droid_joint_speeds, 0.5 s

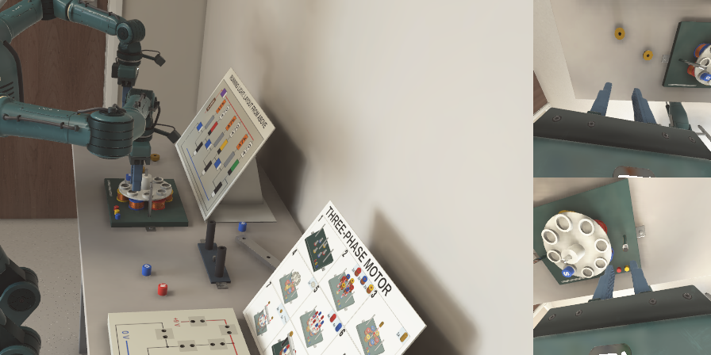R joints 92 29 -97 104 90 -83 76, 427 -77 103, 0 1 -100, -1 -100 -1, 28. L joints 113 58 -111 107 101 -86 34, 439 281 177, 0 0 -100, -21 -98 0, 37. Torso joints 343. Base. Camera 188 -1735 896, 30 86 -41, 95 -27 13

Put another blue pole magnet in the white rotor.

[0.00, 0.69, -0.08, 0.21, -0.04, 0.05, -0.48, 0.67, 0.00, 0.00, 0.00, 0.00, 0.00, 0.00, 0.00, 0.67, -0.001, 0.000, 0.000, 0.000]
